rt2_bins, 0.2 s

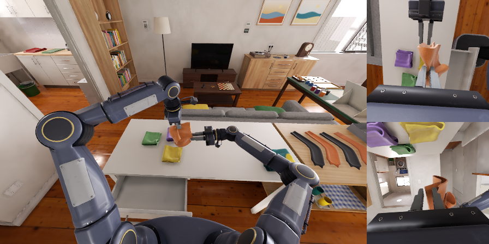R 539 -24 1056, -1 99 -17, -100 -1 -1, 20. L 501 50 1181, 16 -14 -98, -99 -2 -16, 8. Base. Camera 58 4 1597, 75 4 -66, 5 -100 0

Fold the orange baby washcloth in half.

0 128 128 128 128 128 128 209 128 128 128 128 128 128 241 128 128 128
